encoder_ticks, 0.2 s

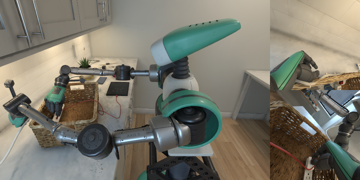R joints 88 14 -65 53 100 -73 -62, 622 11 1024, 16 9 -98, -3 100 9, 0, tips 16 41 125, 17 54 126, 6 44 69, -10 41 61, -21 40 56. L joints 85 17 -56 45 76 -62 66, 731 57 1049, 1 -81 -58, -85 -31 43, 0, tips 15 -37 124, 16 -57 125, 6 -44 74, -10 -40 66, -22 -38 60. Torso joints 258. Base. Camera 182 604 1494, 7 -88 -47, -100 -8 1
3044,2211,1312,2646,3189,1218,1343,0,16,41,125,17,54,126,6,44,69,-10,41,61,-21,40,56,3014,2242,1409,2559,2916,1345,2804,0,15,-37,124,16,-57,125,6,-44,74,-10,-40,66,-22,-38,60,258,0,0,2048

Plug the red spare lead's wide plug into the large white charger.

3039,2192,1309,2609,3186,1223,1321,0,17,61,117,20,33,117,6,44,69,-10,41,61,-21,40,55,3008,2243,1408,2563,2911,1356,2816,0,15,-36,124,16,-57,125,6,-44,74,-10,-40,65,-24,-37,61,258,0,0,2048
